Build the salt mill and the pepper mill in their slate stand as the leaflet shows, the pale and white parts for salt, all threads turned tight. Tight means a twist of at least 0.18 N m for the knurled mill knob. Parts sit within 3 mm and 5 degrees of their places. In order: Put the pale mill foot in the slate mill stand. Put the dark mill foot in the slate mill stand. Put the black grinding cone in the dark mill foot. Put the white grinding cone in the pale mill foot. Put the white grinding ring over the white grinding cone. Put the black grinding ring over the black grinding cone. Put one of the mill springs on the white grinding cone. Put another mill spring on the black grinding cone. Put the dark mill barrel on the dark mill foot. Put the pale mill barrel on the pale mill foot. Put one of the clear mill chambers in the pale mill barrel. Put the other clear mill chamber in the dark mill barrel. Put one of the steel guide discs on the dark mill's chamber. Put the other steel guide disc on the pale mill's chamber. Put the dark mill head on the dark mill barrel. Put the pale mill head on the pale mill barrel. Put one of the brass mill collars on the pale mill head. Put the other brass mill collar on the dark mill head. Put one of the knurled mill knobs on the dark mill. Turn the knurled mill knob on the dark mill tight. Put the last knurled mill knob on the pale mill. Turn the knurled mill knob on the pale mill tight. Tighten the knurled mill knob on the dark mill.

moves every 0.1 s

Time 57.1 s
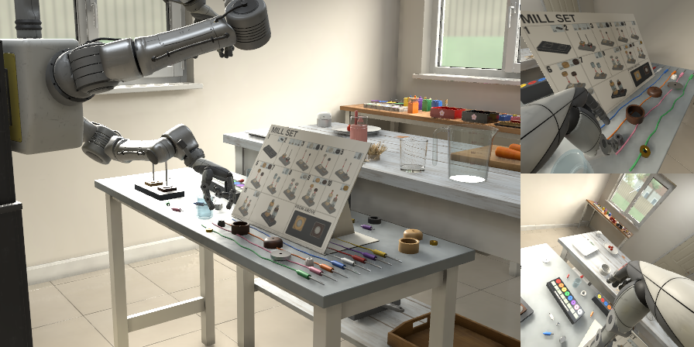C512 R461510728500600500569500573103t509490633i525612635m507613635r489613631e491489644 L471615682507588453401500484018t515473634i517425636m507453580r489456572e370583755

L501517487
L500520491
L499518495
L498514498
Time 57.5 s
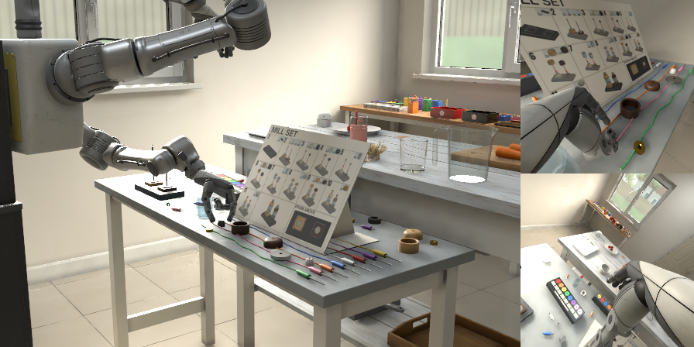C512 R461510728500600500569500573103t509490633i525612635m507613635r489613631e491489644 L471623679507588453401499484018t515473634i517425636m507453580r489456572e370587750

L498508500
hold
L499499500
Lt501498500i500503500
Lt501494500i500506500
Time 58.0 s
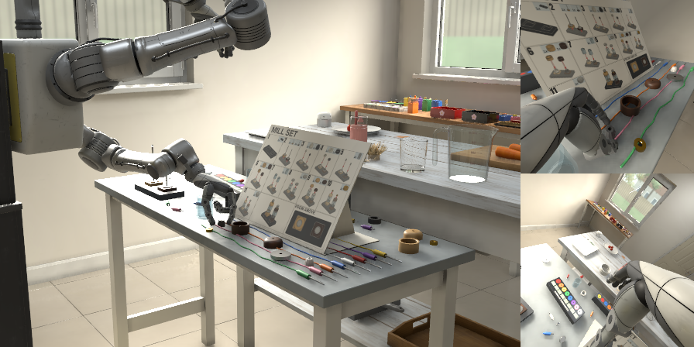C512 R461510728500600500569500573103t509490633i525612635m507613635r489613631e491489644 L471624679507588453401500484017t515473634i517426636m507453580r489456572e369588749

Lt501491500i500509500
Lt502490500i500506500
Lt501496500i501507500
Lt500498499i501506498m500500499r500500499
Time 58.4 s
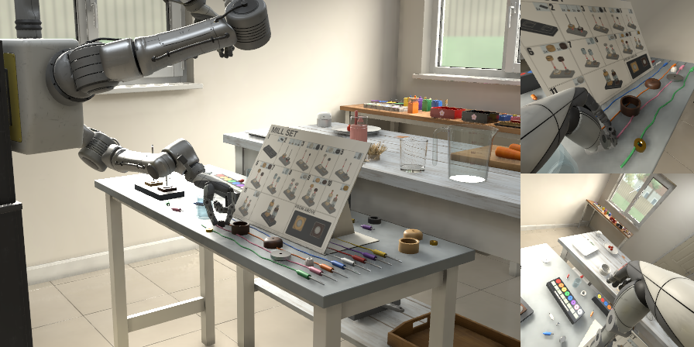C512 R461510728500600500569500573103t509490633i525612635m507613635r489613631e491489644 L471624679507588453401500484007t516466635i517432637m507453580r489456572e369588749

Lt500494497i501511496m500500497r500500497
Lt501491497m500500496
Lt501489497r500500497
Lt501489497i501508498m500500497r500500497
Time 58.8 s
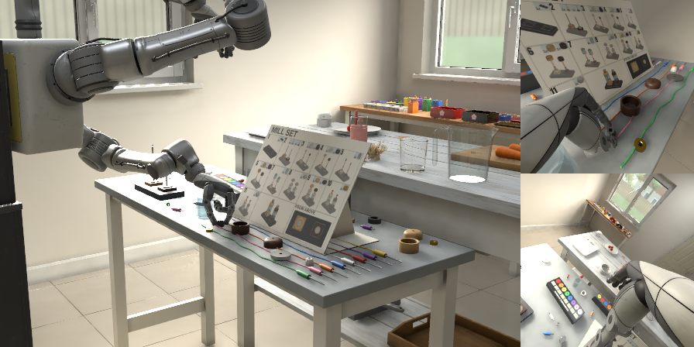C512 R461510728500600500569500573103t509490633i525612635m507613635r489613631e491489644 L471625679507588453401500484007t516467634i517435635m507453577r489456569e369588749

Lt501489497m500500497r500500497
Lt501489498m500500497r500500497
Lt501490498m500500497r500499497
L499497500
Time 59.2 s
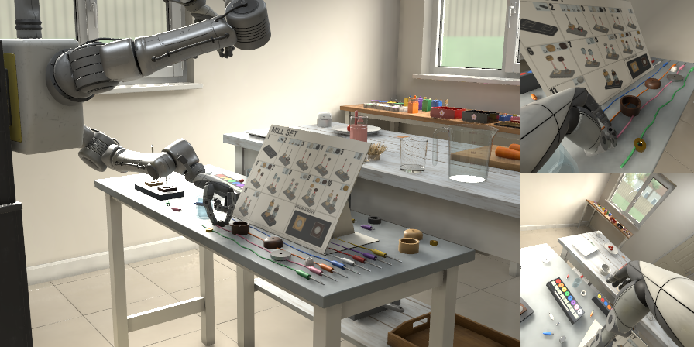C512 R461510728500600500569500573103t509490633i525612635m507613635r489613631e491489644 L471624679507588453401500484007t516466634i517434636m507453573r489456564e369588749

L499489500t501491497i502510497m500500497r500499497
L499478501500501500500e507489509
L498467504500504500500t501491497m500500497r500499498e510480518
L496461510500509500500e511472527
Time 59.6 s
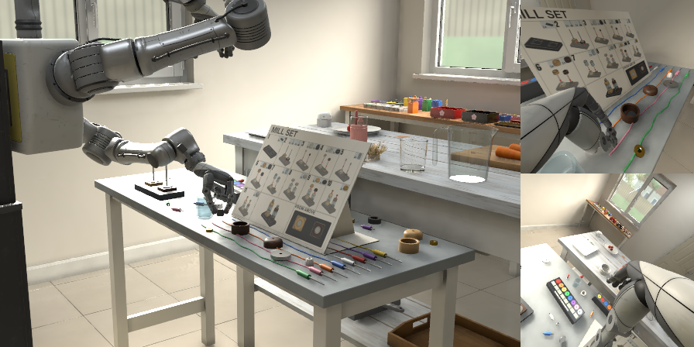C512 R461510728500600500569500573103t509490633i525612635m507613635r489613631e491489644 L471614680506588453401500488007t516467634i517434636m507453569r489454561e371583753

L492460521500513500500t501490498m500499498r500499499e507466537
L489464532500515500500e500461545
L485470540500515500500e493459547
L483476544499516500500
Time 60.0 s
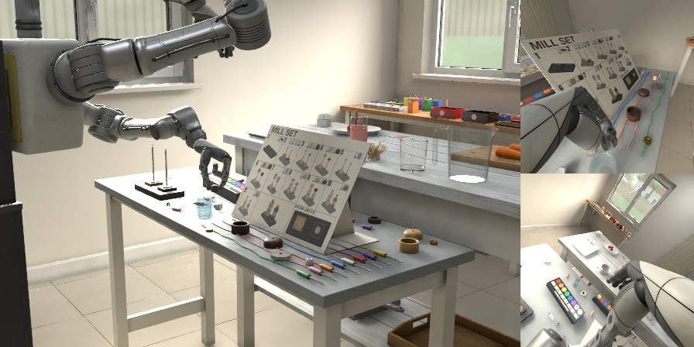C512 R462510729500600500569500573103t509490633i525612635m507613635r489613631e491489644 L467602691497588453400500506008t516467634i517434636m507452568r489454561e371569770

L481479546499516500500
L481480546500515500500
L479480545500514501500
L478478544500514501500
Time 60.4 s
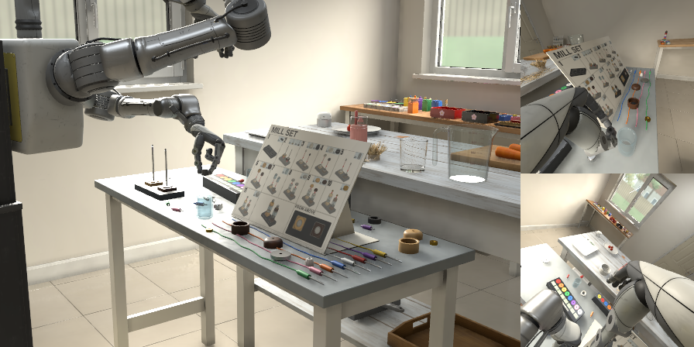C512 R461510728500600500569500573103t509490633i525612635m507613635r489613631e491489644 L458593713486588454404500529008t516467634i517434636m507452568r489454560e364553786

L476478543500513500500
L475480543500512500500
L474483544499510501500
L474484544499509501500
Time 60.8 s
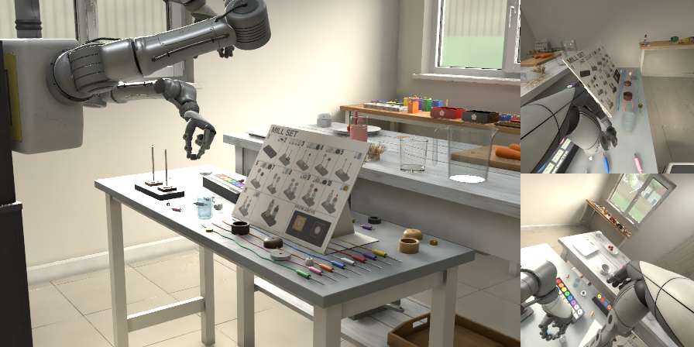C512 R461510728500600500569500573103t509490633i525612635m507613635r489613631e491489643 L447585731480588457410501544008t516467634i517434636m507452568r489454560e354544795

L474486545500509501500
L473487545500509501500
L473488545500509501500
L473490545500509500500
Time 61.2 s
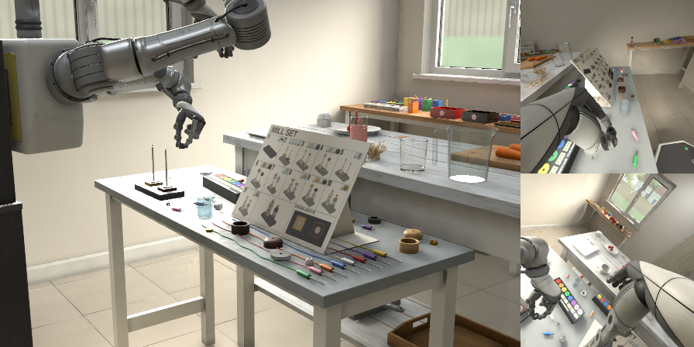C512 R461510729500600500569500573103t509490633i525612635m507613635r489613631e491489643 L437580750474588460416500555008t516467634i517434636m507452568r489454560e344540800

L474491545500509500500
L474493544500509501500e487490506
L478498536500509501500e495494503
L485501526500508501500e501499500
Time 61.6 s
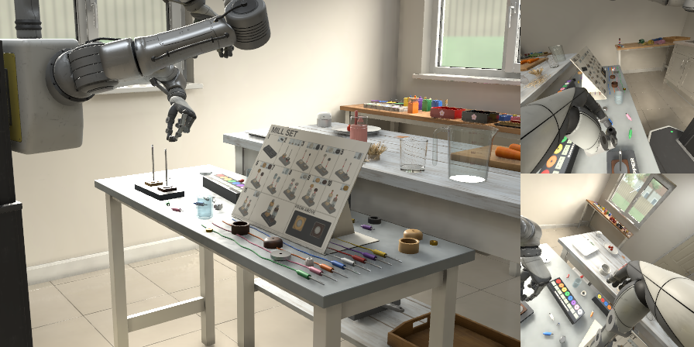C512 R461510729500600500569500573103t509490633i525612635m507613635r489613631e491489643 L427578766470588463424501565008t516467634i517434636m507452568r489454560e338537803

L491502515500506501500e504500499
L495501507
hold
L498500500501501500500
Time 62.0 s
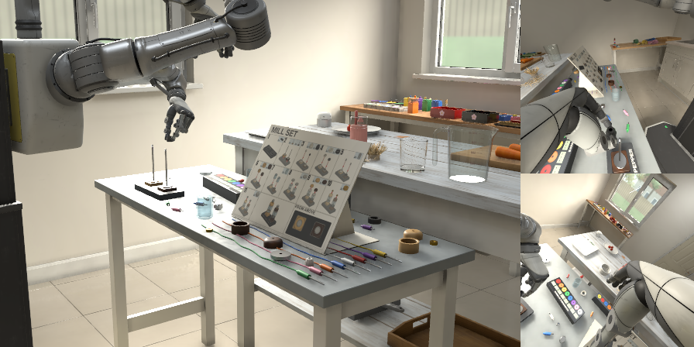C512 R461510729500600500569500573103t509490633i525612635m507613635r489613631e491489644 L425579769468588464426500567008t516467634i517434636m507452568r489454560e338537803

hold
hold
L500499499
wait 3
L493503494
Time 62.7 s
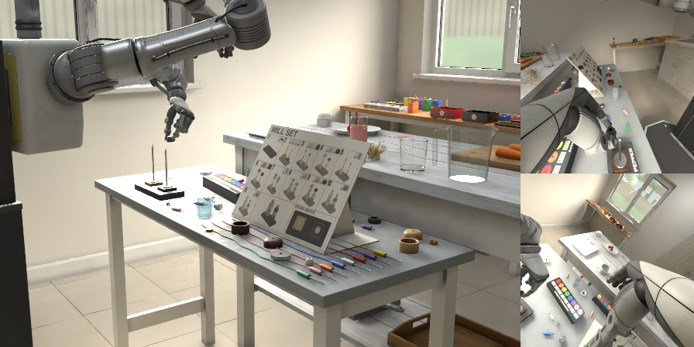C512 R461510729500600500569500573103t509490633i525612635m507613635r489613631e491489644 L425579769467588465427500568008t516467634i517434636m507452568r489454560e338537803

L488508490
L490511492
L495511496
L498511498
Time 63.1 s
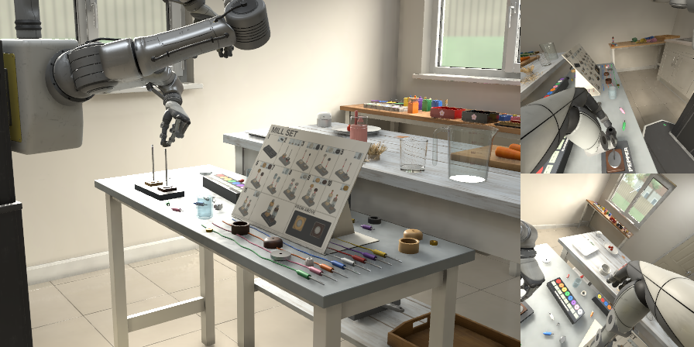C512 R461510729500600500569500573103t509490633i525612635m507613635r489613631e491489644 L422583767467588465427500568008t516467634i517434636m507452568r489454560e335539803

L499511499i501509497
L499517499
L499524499
L499531499
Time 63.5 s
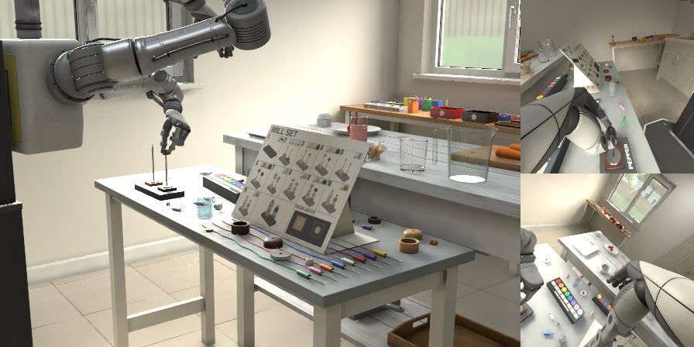C512 R461510729500600500569500573103t509490633i525612635m507613635r489613631e491489644 L422589766467588465427500568008t516467634i517434635m507452568r489454560e335544802

L499535499
L499538499e505518493
L499537499e505516493
L499532500
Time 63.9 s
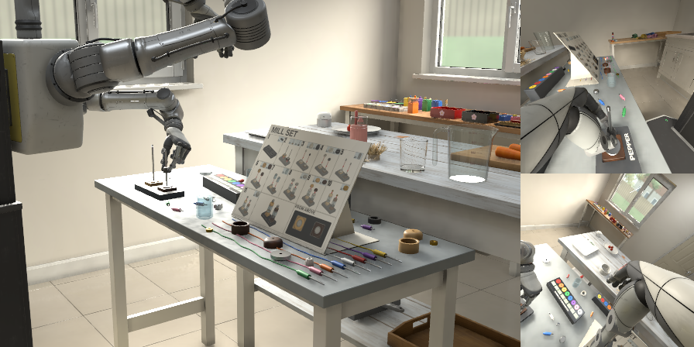C512 R461510729500600500569500573103t509490633i525612635m507613635r489613631e491489644 L422605766467588465427500568008t516467634i517434635m507452568r489454560e336551799

L499527500
L499519499
L499512499
L499506499
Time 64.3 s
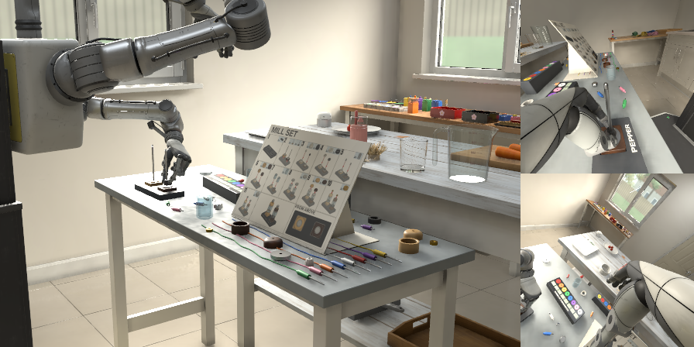C512 R461510729500600500569500573103t509490633i525612635m507613635r489613631e491489644 L422616766467588465427500568008t516467634i517434635m507452568r489454560e336556797

hold
hold
hold
Ri499500500m500493500r500499500
Ri496500500m499472494r499479500
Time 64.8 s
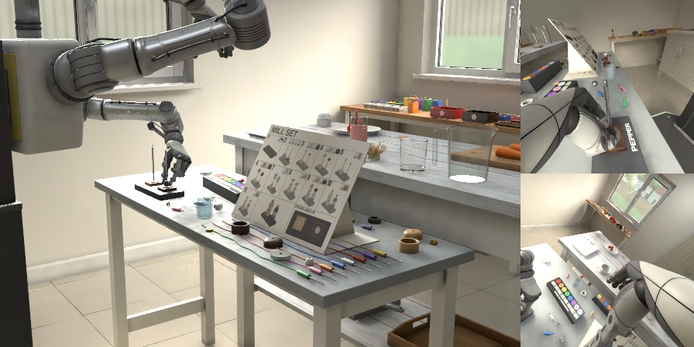C512 R461510729500600500569500573103t509490633i525612635m507611635r489613631e491489644 L422616766467588465427500568008t516467634i517434635m507452568r489454560e336556797

Ri493500500m499447474r499445485
Ri493500499m500447451r500438458
Rr501459444
Ri498502499r502487459
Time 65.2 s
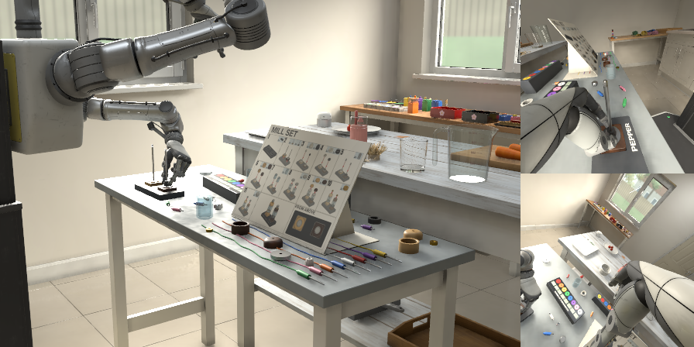C512 R461510729500600500569500573072t509490633i517608636m506548587r488543581e491489644 L422616766467588465427500568008t516467634i517434635m507452568r489454560e336556797

hold
Rm501499494
Lt502492498i501506499
Rr500500499 Lt500497500i500502500
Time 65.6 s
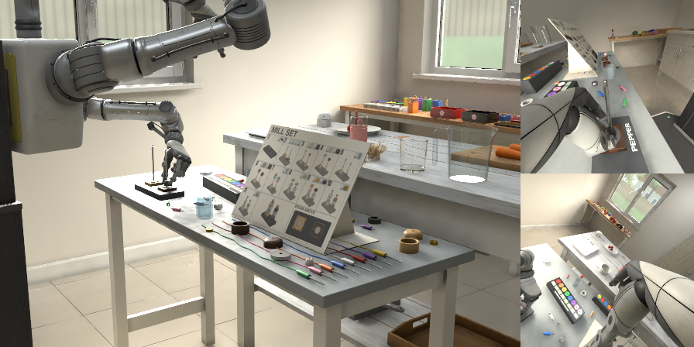C512 R461510729500600500569500573072t509490633i516609635m507547580r490544572e491489644 L422616766467588465427500568008t516467635i517433636m507452568r489454560e336556797

Rm500500499 Lt500501500i500500499
Li500500499
Lt500501500i500499500
Lt500501500i500499500
Lt500503500i500497500
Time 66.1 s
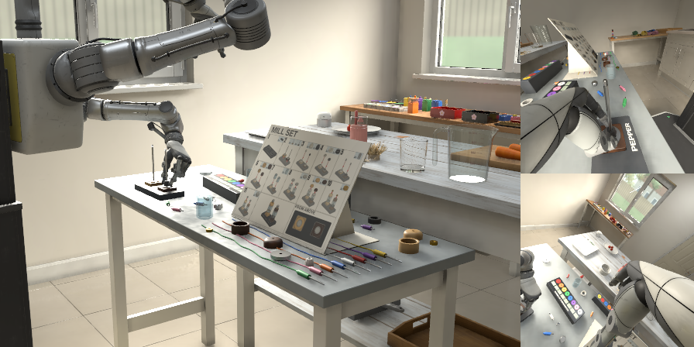C512 R461510729500600500569500573072t509490633i516609635m507547580r490544571e491489644 L422616766467588465427500568011t515468635i517432636m507452568r489454560e336556797

Lt499506500i500494500m500500502r500501503
Lt499504500m500503505r500502506
Lm500502508r500503507
Li499499500m500501508r500501506
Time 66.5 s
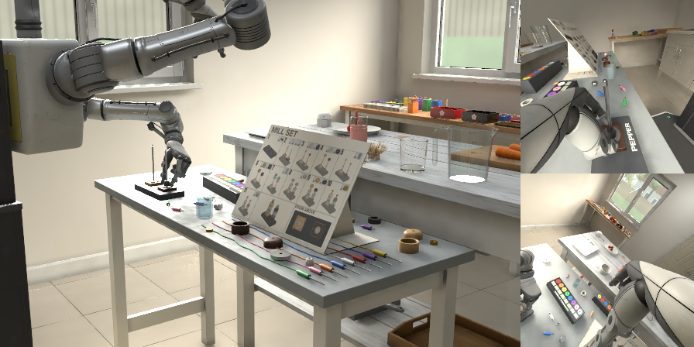C512 R461510729500600500569500573072t509490633i516609635m507547580r490544571e491489644 L422616766467588465427500568017t515473635i517426636m507454573r489456566e336556797

Lm499499506r500500504
R500499497500501500500t501504501i500499500 L500497500r500500503
R504501489501506501500t501507501i500496500e499492486 L503489503m500499502
R510505477502512501500t502509501i500494500e500491473 L506478508500499500500
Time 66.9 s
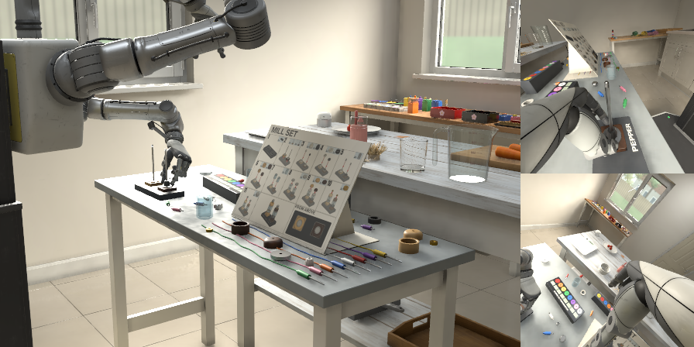C512 R462510727499600500571500570065t509494634i516604637m507547580r490544571e491487641 L423615767467588465427500568018t515473635i516425636m507453579r489457571e337555797

R518513463502517501500t502510500i500494499e502499462 L508469514500495500500
R524521454502520502500t502509500i500498498 L507465519500491500500
R527527452503522502500t502509500i500498498 L502467528500486500500
R527529453503522502500t502509500i500497499 L497472537500482500500
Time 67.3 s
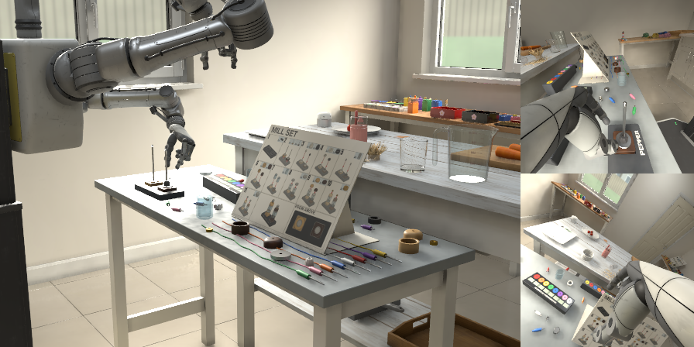C512 R472519710498600505588500548050t511506634i516598636m507547580r490544571e491489621 L426601775472588461419500558018t515473635i516425636m507453580r489457571e335548800

R526530454502522501500t502510500i500493500 L492476544500481500500
R526531456502523501500t502509500i500491500 L489479548500481500500e476485508
R526532459503523501500t502509500i500490500 L487479549500481500500e478484508
R526532461503524500500t502508500i500489500 L488479549500482499500e480485506
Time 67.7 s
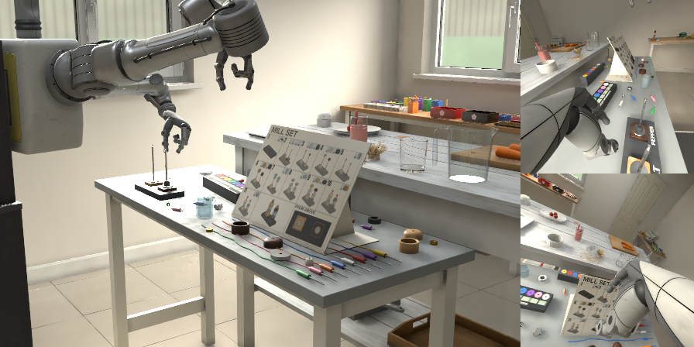C512 R483532692498599511599500517033t513518634i516588636m507547580r490544571e487493600 L422592795484588455406500533018t515473635i516425636m507453580r489457571e324541804

R524531463503524500500t501507500i500489500 L488479548500483499500
R522532464503524500500t500499500i500499500 L487479549500482500500
R521533464503524499500t500507498i501490498m500500499r500500499 L485480547500482500500
R520533464503524499500t500499500i500498500m499500500r499500500 L485480544500482500500
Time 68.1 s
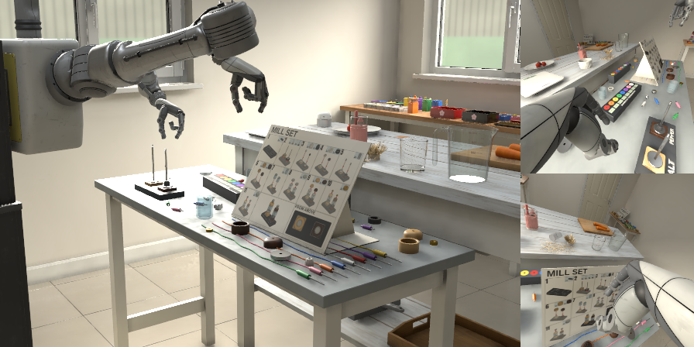C512 R494546676502599516598501481023t514524634i517578635m507547580r490544571e482494587 L418583815496588452400500508018t515473635i516425636m507453580r489457571e316536806

R519533463503524498500t500502500i499496500 L488485534501483500500
R518534461502523498500t500503500i500497500 L491489522501486500500
R517535459502523498500t501518496i502482495m501500498r500500498 L495495510500492500500
R517536458503524498500t500501500i499500500m501500500r501500500 L498498503500497500500
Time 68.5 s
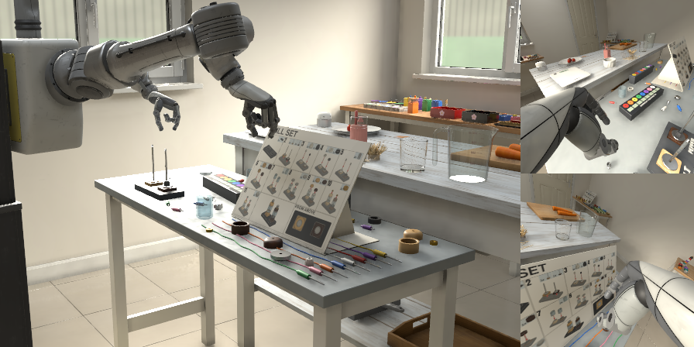C512 R502561660510598518586500449011t515531633i517569634m506547579r489544571e477494580 L415579826506588452401500488018t515473635i516425636m507453580r489457571e310533807

R516537458503524497500t500503500i500497500r501500500
R515537456502524497500t499492502i499509502r500500501
R513536456502524497500
R513536456502524497500i499505501
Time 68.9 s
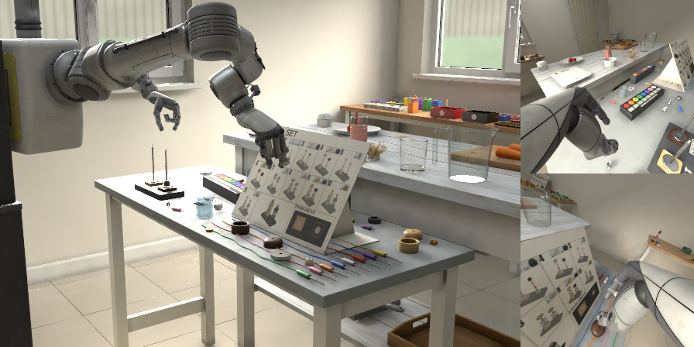C512 R509577642520596517563500422015t515528634i517573635m507547580r489544571e474495575 L415579826506588452401500488018t515473635i516425636m507453580r489457571e310533807

R512535457501524497500
R512534458501524497500
R511533461501524496500
R510532462501524496500
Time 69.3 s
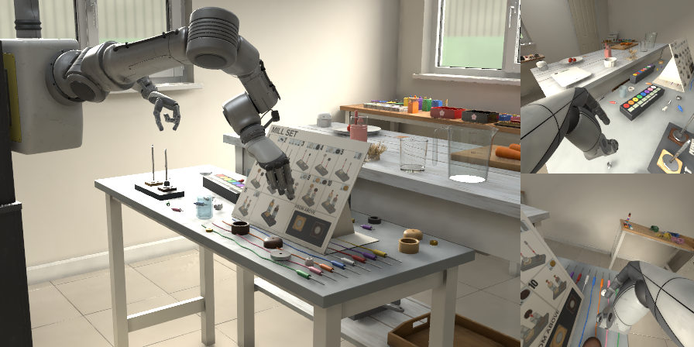C512 R515593624530595511532501405017t515527634i516575636m507547580r489544571e475499574 L415579826506588452401500488018t515473635i516425636m507453580r489457571e310533807

R509530465500523496500
R508527468500523496500
R507525471500524497500
R506523475500524497500
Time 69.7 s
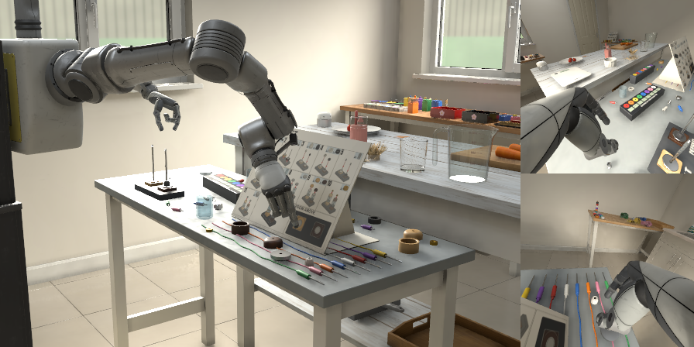C512 R519604611536593501502500400017t515527634i516575636m507547580r489544571e477506575 L415579826506588452401500488018t515473635i516425636m507453580r489457571e310533807

R505520480499523496500
R503517484498523496500
R502512490499521497500
R500507495499518497500
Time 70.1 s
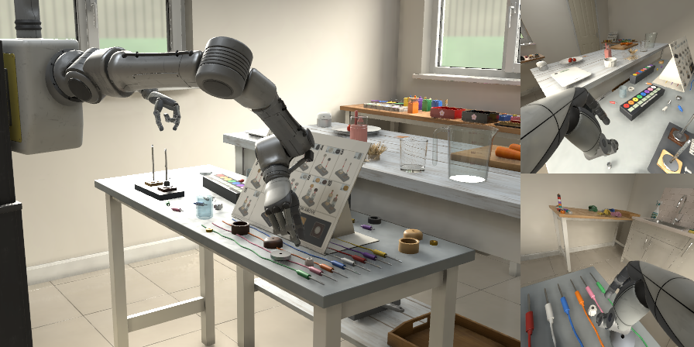C512 R521612602538591487469500405017t515527634i516575636m507547580r489544571e480514578 L415579826506588452401500488018t515473635i516425636m507453580r489457571e310533807

R499503497499512498500
R499501499
R499499499500502500500
R499499500
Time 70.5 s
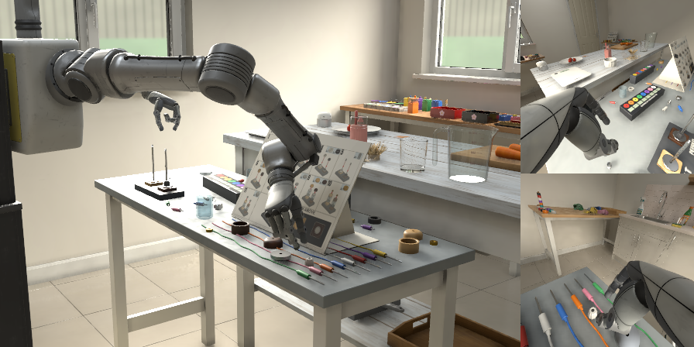C512 R522614601538590480455500411017t515527634i516575636m507547580r489544571e481516579 L415579826506588452401500488018t515473635i516425636m507453580r489457571e310533807

hold
hold
hold
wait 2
R498497500
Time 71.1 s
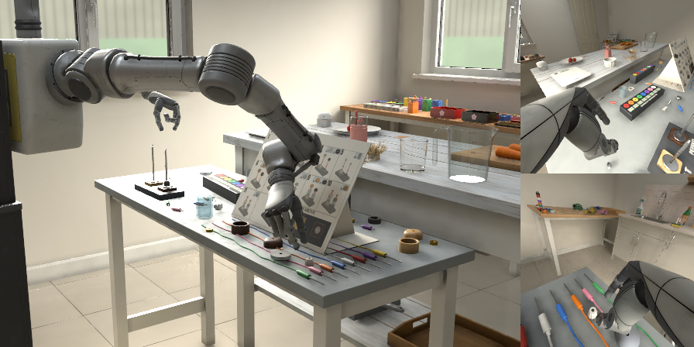C512 R522614601538591480455500411017t515527634i516575636m507547580r489544571e481516580 L415579826506588452401500488018t515473635i516425636m507453580r489457571e310533807

hold
hold
hold
R505505496
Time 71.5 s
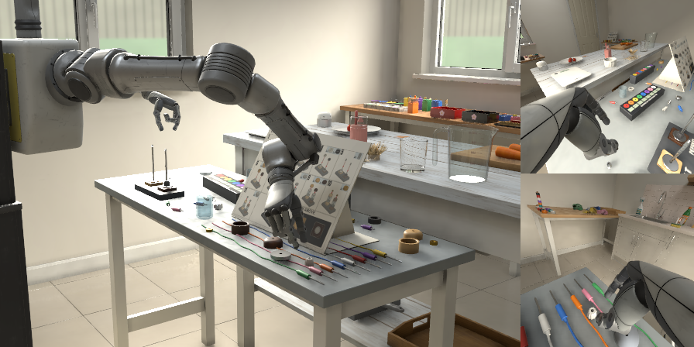C512 R522614601538591481455500411017t515527634i516575636m507547580r489544571e481516579 L415579826506588452401500488018t515473635i516425636m507453580r489457571e310533807

R511511493
R511517493
R508520496e506513510
R504518498e505511509
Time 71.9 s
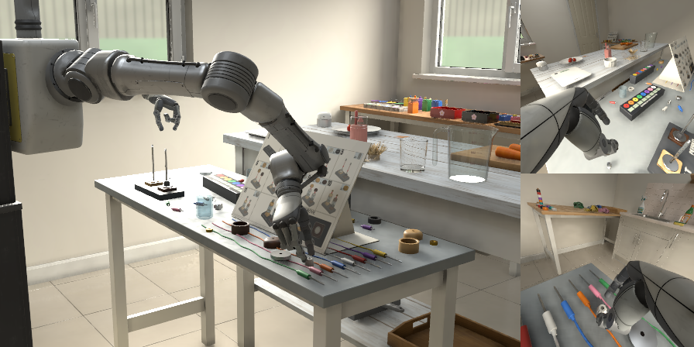C512 R526622599537591480455499411017t515527634i516575636m507547580r489544571e482520582 L415579826506588452401500488018t515473635i516425636m507453580r489457571e310533807

R500513500e503511506
R498506499
hold
R499499500
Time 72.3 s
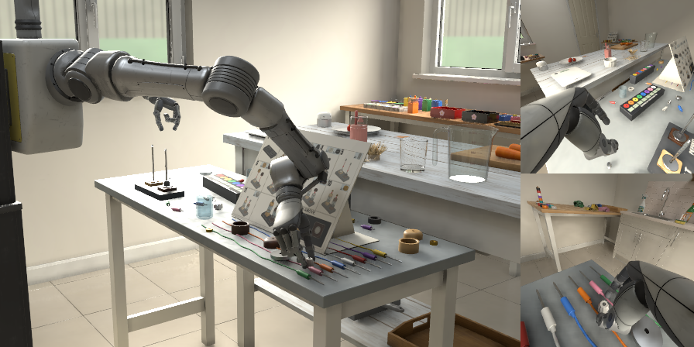C512 R526624599538591480455500411017t515527634i516575636m507547580r489544571e483523583 L415579826506588452401500488018t515473635i516425636m507453580r489457571e310533807

Rt500502500i500498500
R499499500t501505500i500494500
Rt501508500i500491500
Rt502510500i501490500
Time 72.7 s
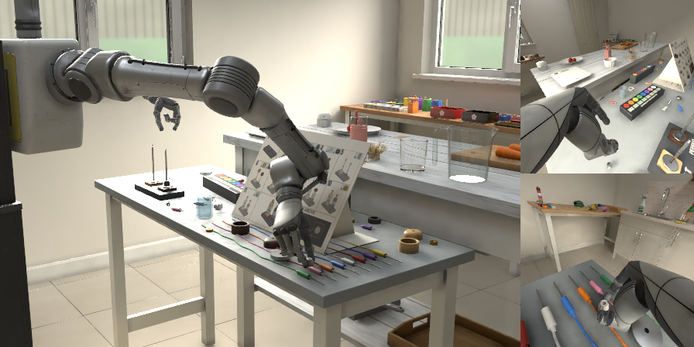C512 R526624599538591481455500411008t516533634i516568636m507547580r489544571e483523583 L415579826506588452401500488018t515473635i516425636m507453580r489457571e310533807

Rt501503500i501494500
Ri501496499
Rt500505498i501492497m500500498r500500498
Rt501509497i501492497m500500496r500500497
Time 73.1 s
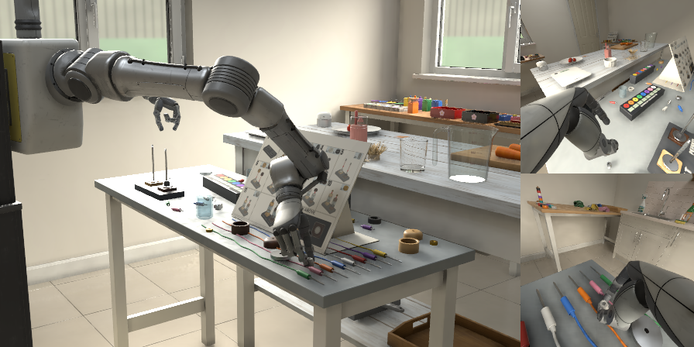C512 R526624599538591480455500411007t516533634i517565635m507547579r489544570e483523583 L415579826506588452401500488018t515473635i516425636m507453580r489457571e310533807

Rt501509497r500500497
Rt501510498i501492498m500500497r500500497
Rt501509498i501491498m500500497r500500497
Rt501509498m500500497r500500497
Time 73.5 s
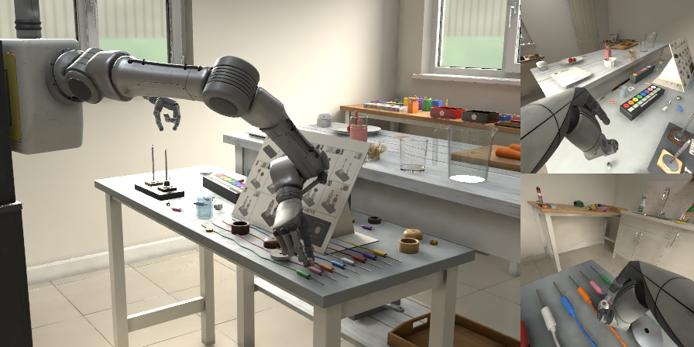C512 R526624599538591480455500411006t516534634i517566636m507547575r489544566e483523583 L415579826506588452401500488018t515473635i516425636m507453580r489457571e310533807

Rt501509498m500500497r500501497
R499497500t501509498m500500497r500501497
R499488500t501506498i501494498m500500497
R498479502500498499500t501505499i501495499m500501498r500501499
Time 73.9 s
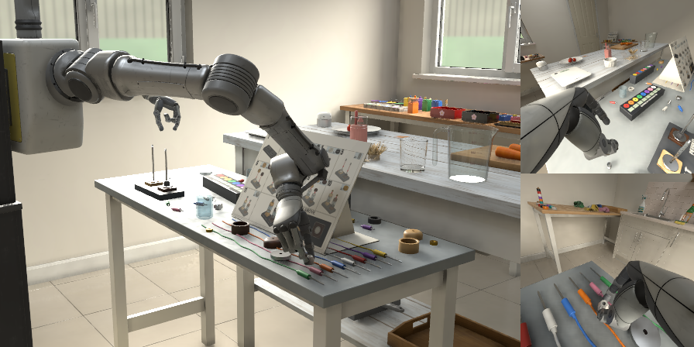C512 R527622599538590481455500411007t516533634i517565636m507547571r489545562e483522582 L415579826506588452401500488018t515473635i516425636m507453580r489457571e310533807

R492476511500491499500m499500500r500501501
R486477522500483500500m499500502
R479479536500480500500i501494498r500500501
R474480546500481500500t501507498i501493497m500500501
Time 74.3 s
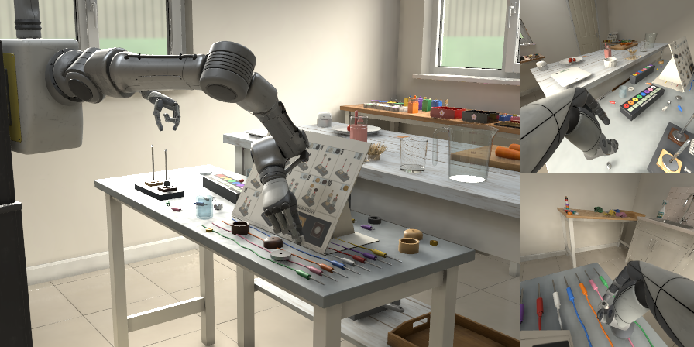C512 R520612611542590490477500403007t516533634i517566636m507547572r489546564e482515580 L415579826506588452401500488018t515473635i516425636m507453580r489457571e310533807

R472482551500483500500t501508498i501492497m500500499
R471483551500485500500t501509498r500500499
R471484552500486500500t501510498i501491498m500501498r500500498
R471485552500487500500m500501497r500501498
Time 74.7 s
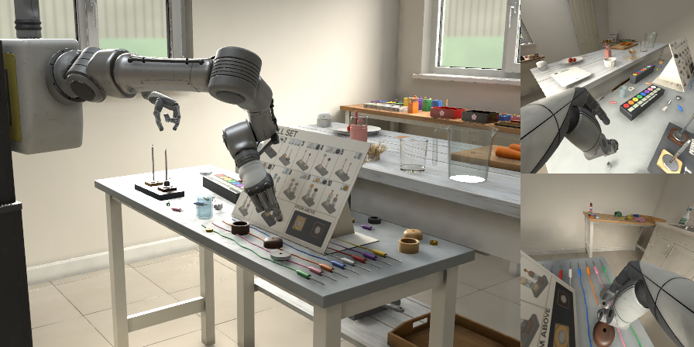C512 R508605633543590500499500400006t516534634i517566636m507548570r489546562e485517587 L415579826506588452401500488018t515473635i516425636m507453580r489457571e310533807

R470485552500487500500r500501498
R470486552500488500500t501509497e516512542
R470486552500488500500e518502551 Le502498500
R470486552500488501500e517492558
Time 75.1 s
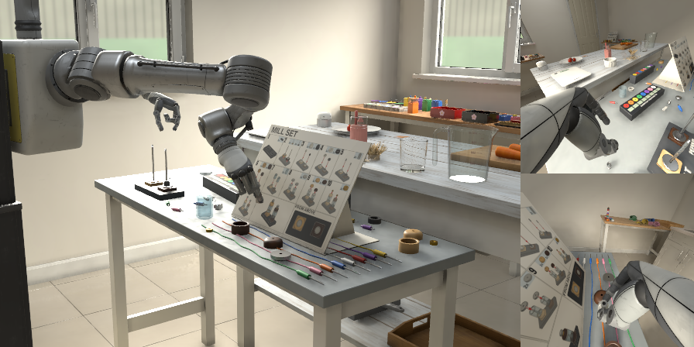C512 R496599655543590508518500402007t516534634i517566636m507549568r489546561e491522603 L415579826506588452401500488018t515473635i516425636m507453580r489457571e310532807

R470486552500488501500e514484566
R470486551500488500500e509481571
R469486551500488500500e504477573
R468487550500488501500e497471575
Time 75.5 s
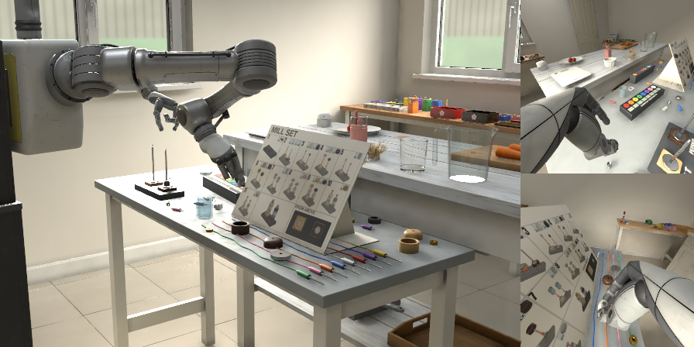C512 R483594678541590515535500406007t516534634i517566636m507549568r489546561e496514631 L415579827506588452401500488018t515473635i516425636m507453580r489457571e310532807

R468486550500488501500e490465576
R467487549500489501500e480462578
R467487549500489500500e473460575
R467488549500488500500e471471564
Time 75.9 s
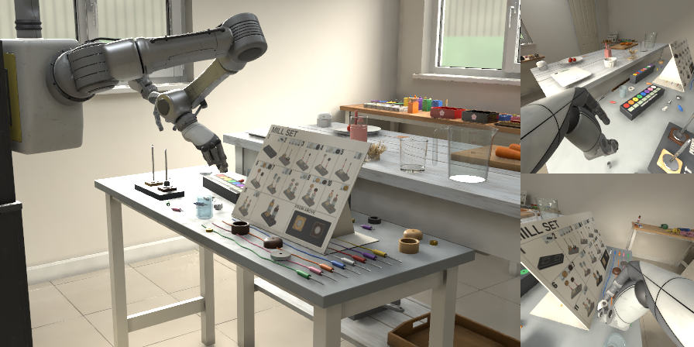C512 R470589699538590521550499414007t516534634i517566636m507549568r489546561e488498664 L415579827506588452401500488018t515473635i516425636m507453580r489457571e310532807

R466488548500488501500e473486552
R465489547500489501500t501508498i501492497e473493546
R465489547501488501500t502507498e466485546
R464490546501488501500m500500501r500500501e465486542
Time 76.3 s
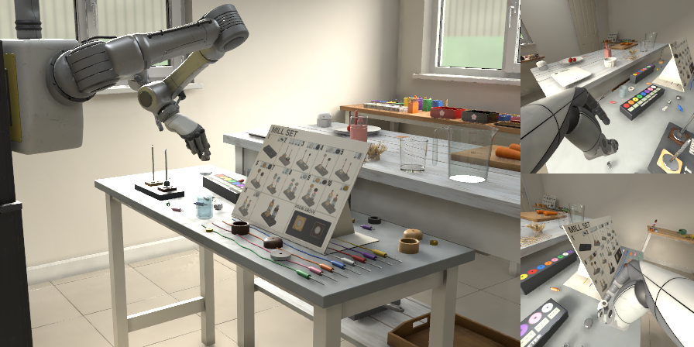C512 R455584720533590527564499423007t516534634i517565635m507549568r489546561e475491686 L415579827506588452401500488018t515473635i516425636m507453580r489457571e309532807

R463489546501488500500t501509498i501491498
R463490546501488501500m500500499r500500499
R463491545501488501500r500500499
R463492545501488500500
